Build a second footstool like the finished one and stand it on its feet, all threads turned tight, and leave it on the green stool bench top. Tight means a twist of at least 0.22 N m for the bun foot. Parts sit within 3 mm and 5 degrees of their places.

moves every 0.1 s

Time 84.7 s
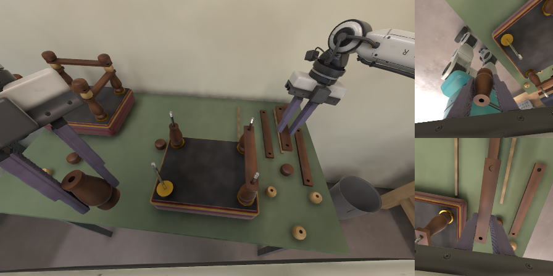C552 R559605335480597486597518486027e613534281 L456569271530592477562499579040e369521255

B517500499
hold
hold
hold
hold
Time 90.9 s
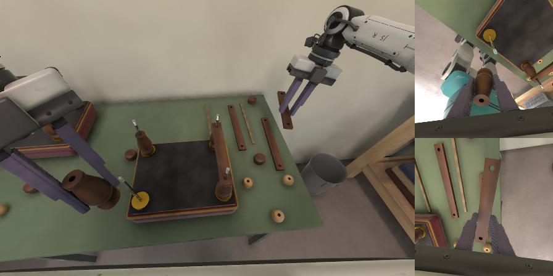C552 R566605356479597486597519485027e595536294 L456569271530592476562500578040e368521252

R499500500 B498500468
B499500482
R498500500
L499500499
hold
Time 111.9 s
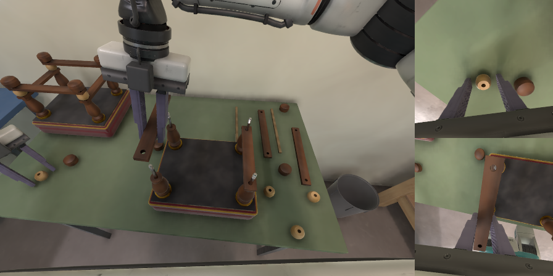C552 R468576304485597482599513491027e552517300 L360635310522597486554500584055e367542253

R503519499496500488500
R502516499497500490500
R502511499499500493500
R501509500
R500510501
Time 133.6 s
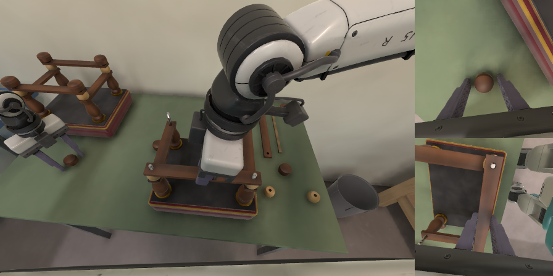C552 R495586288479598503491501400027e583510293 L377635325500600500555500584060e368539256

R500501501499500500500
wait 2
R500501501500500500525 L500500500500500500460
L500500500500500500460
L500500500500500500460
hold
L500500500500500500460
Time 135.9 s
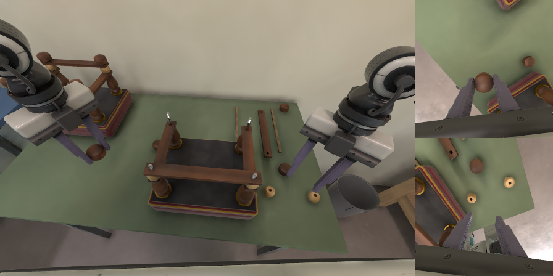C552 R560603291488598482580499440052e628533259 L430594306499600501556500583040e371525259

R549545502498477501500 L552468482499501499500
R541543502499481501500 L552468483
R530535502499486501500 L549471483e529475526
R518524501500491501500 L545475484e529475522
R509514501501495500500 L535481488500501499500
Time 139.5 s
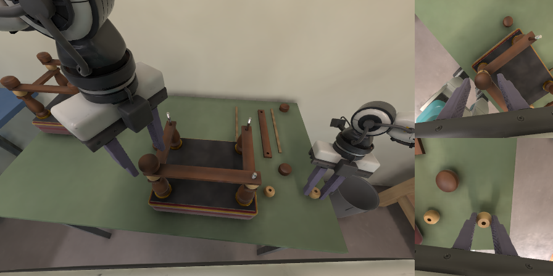C552 R577628294492597476595500469032e630540255 L467575293496600502558500581060e395508280

R477458518500501500500 L493466523500503500500
R470454524 L488477538500505499500
R465454528499501500500 L483493551499506499500
R463454530 L480506560499507499500
R463455530500501500500e473481535 L481521559499508499500e504516510
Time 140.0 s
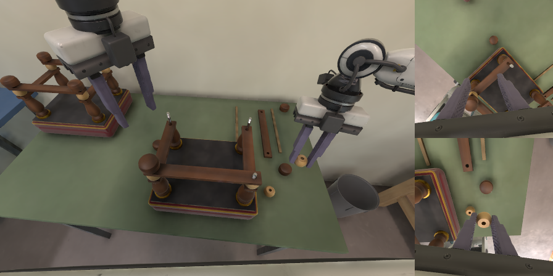C552 R560603308492597475595500468032e621534270 L459569318499600500567500575060e395510280

R463455529 L483536552500507500500
R462455529500501500500 L486549543501505500500
R462456530500501500500 L490560534501504500500
R463461530500501500500 L492566526501503500500
R465467528501501500500 L494567520501503499500
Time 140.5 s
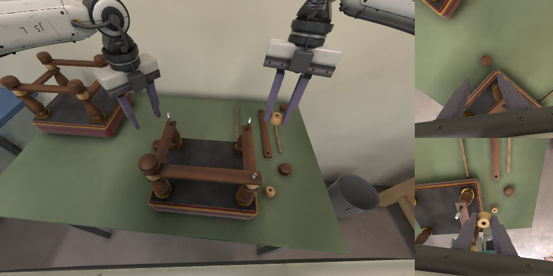C552 R539580324491596475594500466032e602523288 L453598337499600499573501569060e398524287

R471476523501501501500 L496565515
R480485516 L498561510501501500500e508526507
R490493508 L500550505
R497498503 L500533502501501500500
L500518500
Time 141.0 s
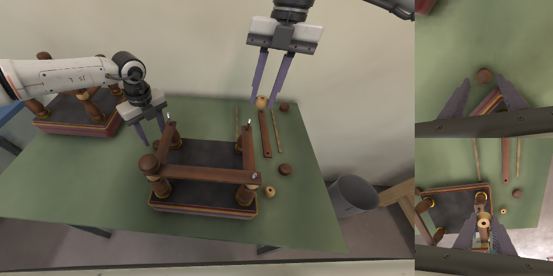C552 R532574330491597476594501465032e591519294 L452624341500600499574501567060e401537290

hold
hold
hold
L500500500
R499501499 L500503500
R496502497 L500507500
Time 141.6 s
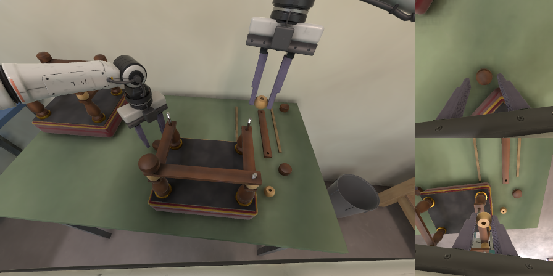C552 R531574330491597476594501465032e591520294 L452626341500600500574500567060e401538290

R492505494501500501500 L500513500
R489508490501500503500 L500521500
R489508490501500503500e506501497 L500522500
R491506493500500502500 L500516500
R494505495500500501500 L500509500
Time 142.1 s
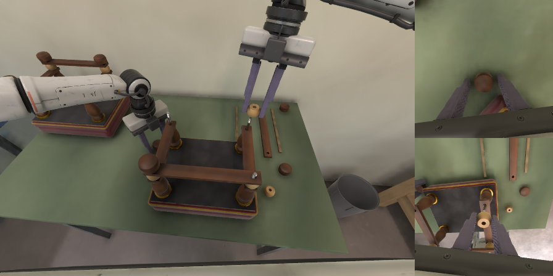C552 R526577325487597477594504465032e592520293 L452635341500600500574500567060e402543290

R498507498
R501510500 L500501500
R501512500
R501512500
R501511500
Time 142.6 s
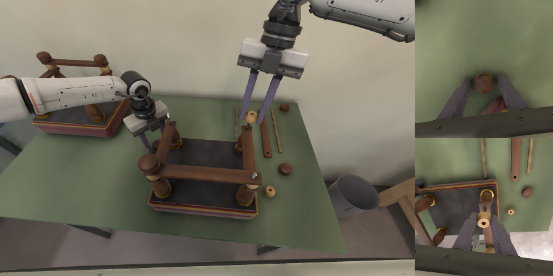C552 R526582325487597477594505465032e593523293 L452635341500600500574500567060e402543290

R500514500500500499500
R500520500499500497500
R500520500498500496500
R500514500
R500507500500500499500
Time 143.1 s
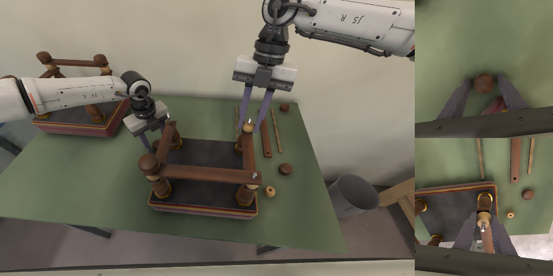C552 R526591325491597476594500465032e591526294 L452635341500600500574500567060e402543290

R500502500
hold
hold
R500500500500500500520
hold
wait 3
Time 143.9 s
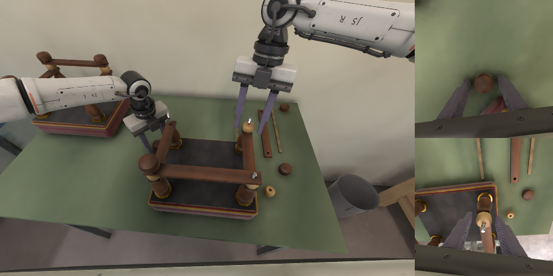C552 R526592325491597476594500465052e591527295 L452635341500600500574500567060e402543290

hold
R500496500
R500488499
R502475497500501500500
R504460493500502500500
R509459486500503500500e512480490
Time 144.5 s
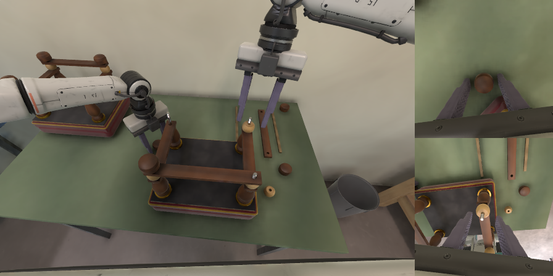C552 R527581324491597476593500464052e592522293 L452635341500600500574500567060e402543290

R515471478500504500500e521484485
R522493470499506500500
R526517464499508500500
R526538463499508500500
R523552466499507500500
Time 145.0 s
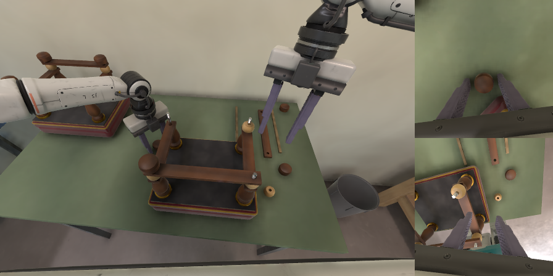C552 R539582307488597478588500453052e610523282 L452635341500600500574500567060e402543290

R518560473499506500500e524524480
R514564480499505499500e517523485
R511563486500503500500e510523490
R507559490500502500500
R504547494
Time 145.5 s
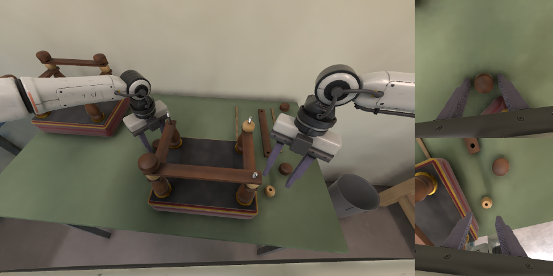C552 R546615297486597478584500446052e619535274 L452635341500600500574500567060e402543290

R502532497
R501517499
R500506500
hold
R500500501
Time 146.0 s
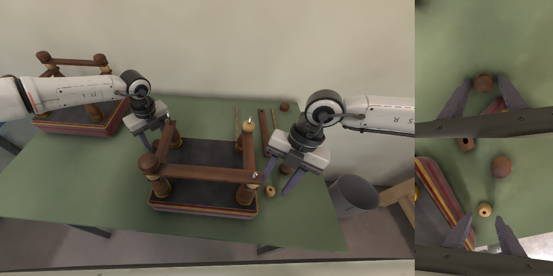C552 R546624296486597478584500446052e618539274 L452634341500600500574500567060e402543290

hold
R500502500
R500506500
R500513500
R500520500
R500521499
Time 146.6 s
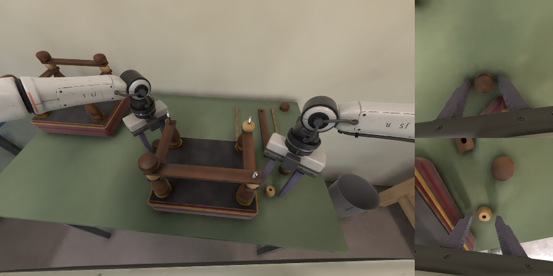C552 R546628296486597478584500446052e617541275 L452635341500600500574500567060e402543290

R500515500
R500508500
R500503500
R500501500
hold
hold
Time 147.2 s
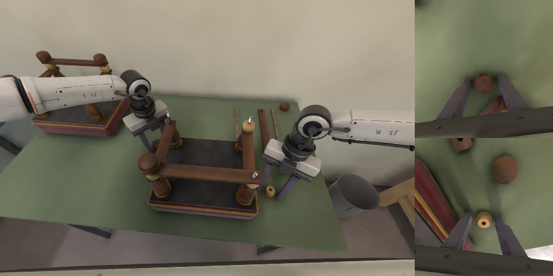C552 R546634296486597478584500446052e617543275 L452635341500600500574500567060e402543290

R500500500500500500460 L500500500500500500460
R500500500500500500460 L500500500500500500460
R500500500500500500460 L500500500500500500460
R500500500500500500460
R500500500500500500467 L500500500500500500460
L500500500500500500490
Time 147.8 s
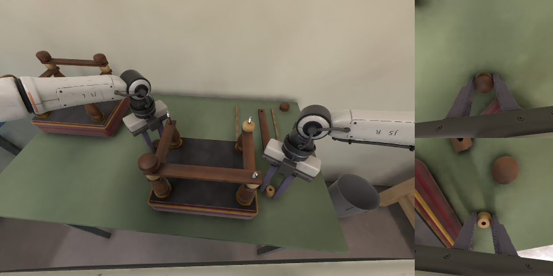C552 R546634296486597478584500446032e617543275 L452634341500600500574500567041e402543290

R500496500 L498496499500500500490
R500489500 L496490498500499500490
R500475500 L487481493500498500500
R499460501e505481496 L475471486500497500500e472479484
R496447502500501500500e503477498 L463467479500495500500
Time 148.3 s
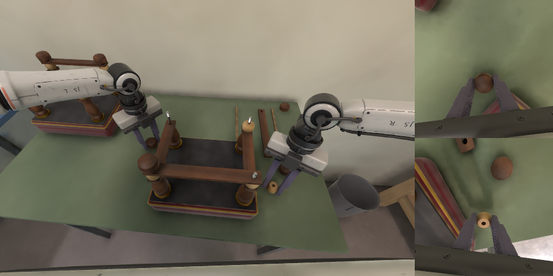C552 R546624296486597479584500446032e618539274 L446627338500600501572500569041e395538286

R493439503 L453470473499493500500
R488437505499501500500 L447474470499492500500
R483437508499502500500e488473511 L445474470499492500500
R475443513499503500500 L447476471499493500500
R464452519500504500500 L452478473499494500500
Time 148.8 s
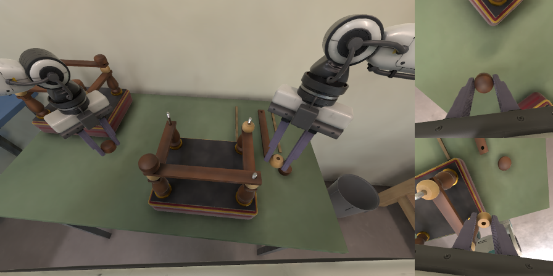C552 R538591300485597479582500443032e614526278 L418612323500600501562499578041e373531263

R454464524500506500500 L462483479499495501500
R446476528500507500500 L475489486499496501500
R442484530500507500500e447486530 L487494493
R441487531501508501500e446488525 L495497498
R441489531501508501500e445492520
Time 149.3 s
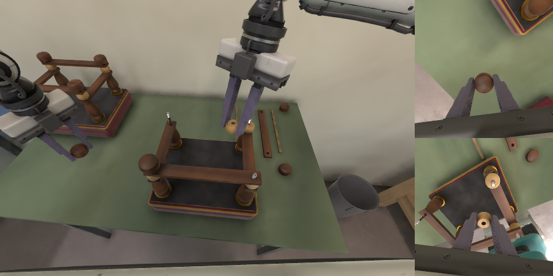C552 R509578315484597480574499433032e587518294 L406607315500600500557500582041e367531252

R441489531501508501500e441494516
R444491530501507501500 L500501500
R449495528501507501500
R460499522501506501500
R474502515
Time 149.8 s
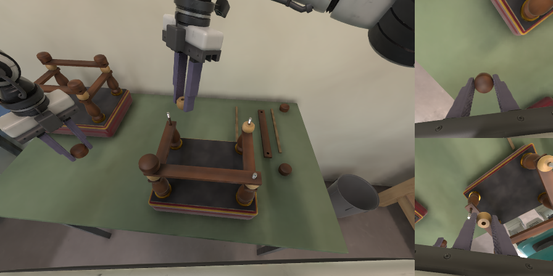C552 R483573328481596481566498425032e556517300 L406607315500600500558500582041e367531252

R487502509502502501500
R495502504
hold
hold
R501500501
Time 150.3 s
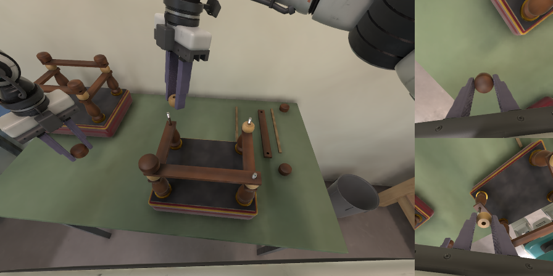C552 R477574331480597484564500423032e552517300 L406607316500600500558500582041e367531252

R497502500
R491505499500500501500
R487508498501500502500
R486508497501500503500
R489508498501500503500
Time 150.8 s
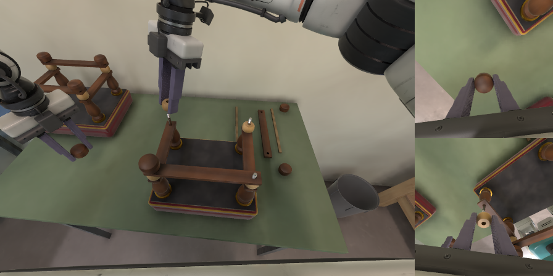C552 R472577331477596485564503423032e550519300 L406607316500600500558500582041e367531252

R495509499
R500511499
R501511500
R501511500
R501513500
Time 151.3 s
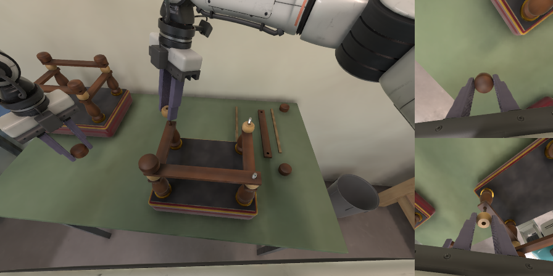C552 R471582330476596485564504423032e551522301 L406607316500600500558500582041e367531252

R501516500499500498500
R501520500498500496500
R501520500499500496500
R500514500
R500507500500500499500
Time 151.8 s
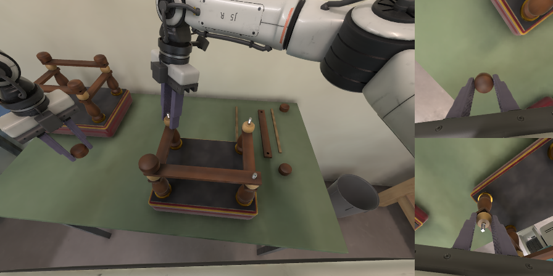C552 R471591330480597484564500423032e548526301 L406607315500600500558500582041e367531252

R500503500
hold
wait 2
R500500500500500500515
hold
hold
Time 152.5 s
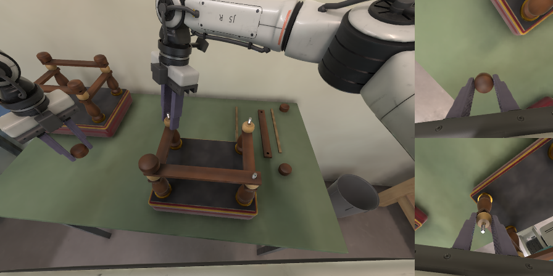C552 R471592330480597483564500423033e548526301 L406607316500600500558500582041e367531252

hold
R501495500
R501488500
R504477501500499500500
R509465503500497500500
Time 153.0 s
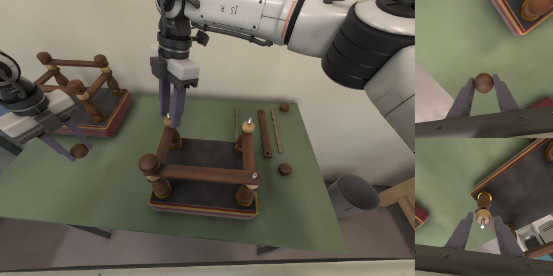C552 R472587331480597483564500423047e548524301 L406607315500600500558500582041e367531252

R519466505501495499500
R530479508501492499500
R541499511501489499500
R551518514501486499500e533506502
R557531516501485499500
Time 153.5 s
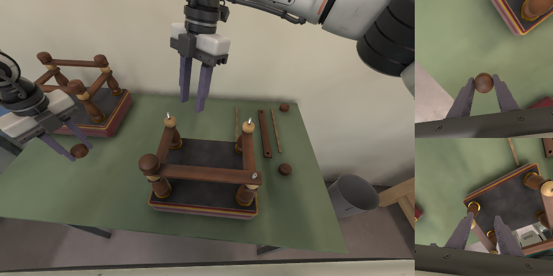C552 R491581336485597482576500436047e560520301 L406607316500600500558500582041e367531252

R557535516501485499500
R557537516501484499500
R557538516501484499500
R557538516501485499500
R556537516501485499500
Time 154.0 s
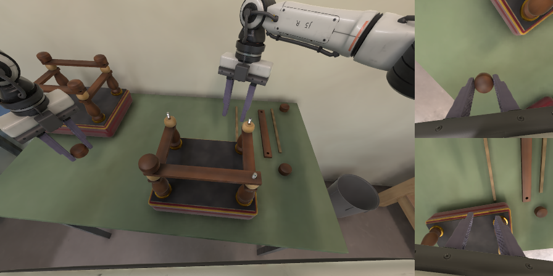C552 R519599344490598481591501458047e576531300 L406607316500600500558500582041e367531252

R556537516501485499500
R556538516500485499500
R552538514500486499500
R543539512500488499500
R532533509501491499500
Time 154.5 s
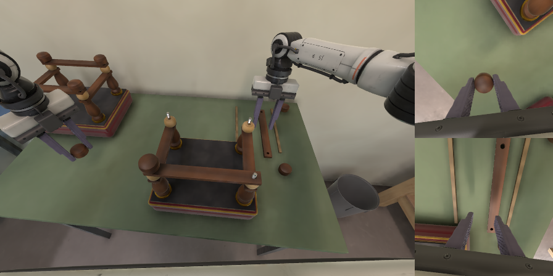C552 R551622352497598479599500486047e581542299 L406607316500600500558500582041e367531252

R518524506501494500500
R509513503
R503505501
hold
hold
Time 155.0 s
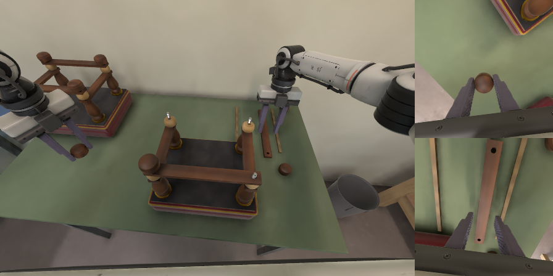C552 R556629354498598479600500491047e581546299 L406607316500600500558500582041e367531252

R499500500
hold
R499501500
R499506500
R499512500
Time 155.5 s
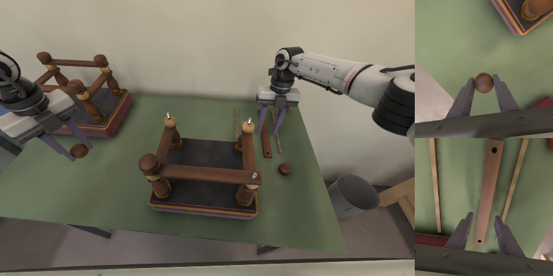C552 R556630354498598479600500491047e580546299 L406607316500600500558500582041e367531252

R500516500500499500500
R500515499
R500509499
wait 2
R500499500500500500460
R500499501500500500460
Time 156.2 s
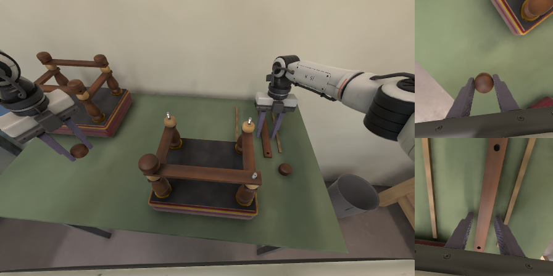C552 R556635354498598479600500492047e579549299 L406607316500600500558500582041e367531252

R500500500500500500460
R499500500500500500461
hold
hold
R500499500
R500494500
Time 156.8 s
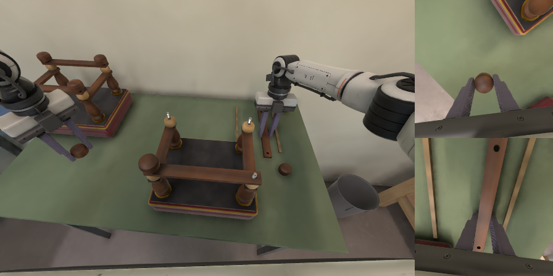C552 R555635354498598479600500492027e578549299 L406607316500600500558500582041e367531252

R499485500500501500500
R497470499500502500500
R496457498500504499500e511473500
R492446497501506499500
R489440496500508500500
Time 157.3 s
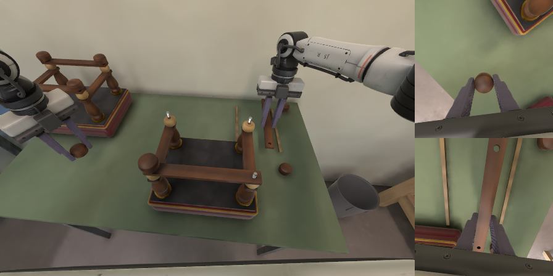C552 R553616353498598481599499486027e584537298 L406606315500600500558500582041e367531252

R487437496500509500500
R486438495500510500500
R484439495501511499500
R482440494501513499500
R476447492501517499500
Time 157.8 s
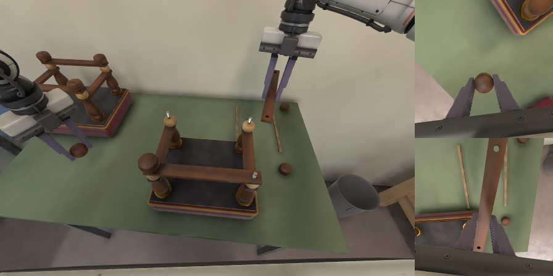C552 R545582351496599483594498466027e585521296 L406606316500600500558500582041e367531252

R468458490501522500500
R459474488502529500500
R452488485502535500500e496486498
R448497484501538501500
R447502484500539502500
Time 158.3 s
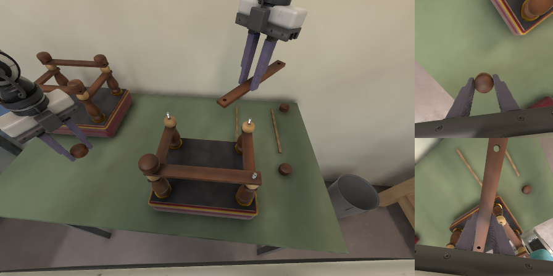C552 R522570344489599491561500420027e581513295 L406607316500600500558500582041e367531252

R447505484500539503500
R450506485500538504500
R457506486499532504500
R465507489498526504500
R476506493499518503500e491494500
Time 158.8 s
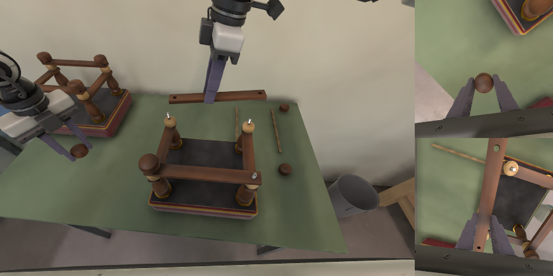C552 R497573336481598500502500400027e574511297 L406607316500600500558500582041e367531252

R486504496500511502500e495494499
R493501498500505501500e497499500
hold
hold
hold
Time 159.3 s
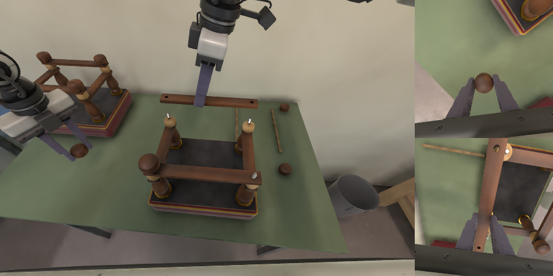C552 R493574334479598502491500400027e573509296 L406606315500600500558500582041e367531252

R501502495502500498500
R501505490504500497500
R500505488505500497500
R500506488504500497500
R500507493
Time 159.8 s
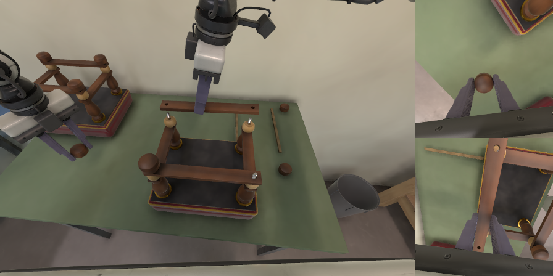C552 R493576330483598508491507401027e573507295 L406606316500600500558500582041e367531252

R500509497
R500511499500500499500
R499512499
R499513499
R499512499500500501500
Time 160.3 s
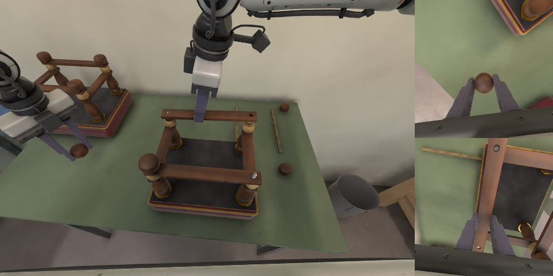C552 R493582329485598509492508401027e573509296 L406606316500600500558500582041e367531252

R500509500499500502500
R501506500498500504500
R501504500496500504500
R501503501494500503500
hold
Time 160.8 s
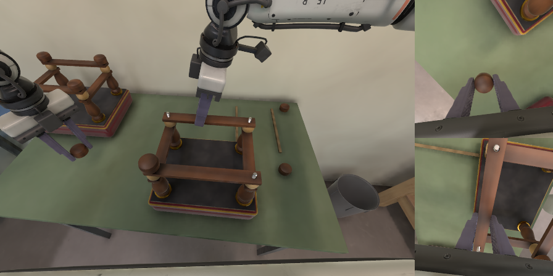C552 R493586329480598504491503400027e576513297 L406606316500600500558500582041e367531252

hold
hold
R500501500500500500533
hold
hold
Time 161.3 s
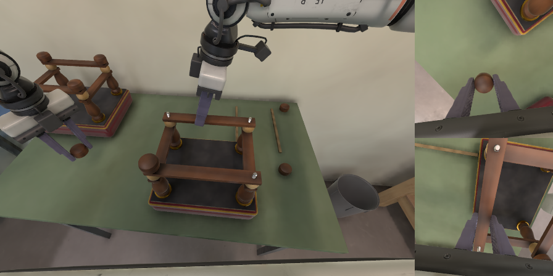C552 R493586329479598502491500400032e575513297 L406606316500600500558500582041e367531252

hold
hold
hold
R500498500 L501499500
R502492501500501500500 L506497502
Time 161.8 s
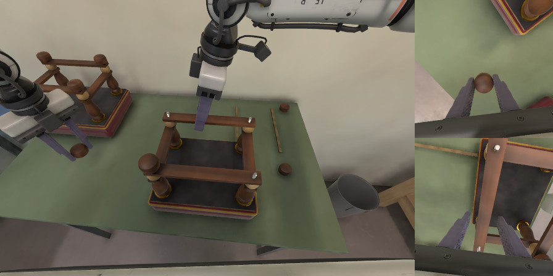C552 R493586329479598502491500400060e575513297 L406606316500600500558500582041e367531252

R505485504500502500500 L513493504
R512476509501505500500 L524486506
R521470515502509500500 L535479509e513487523
R535478525503514500500 L545473512
R547492533503518500500e526495489 L551470514
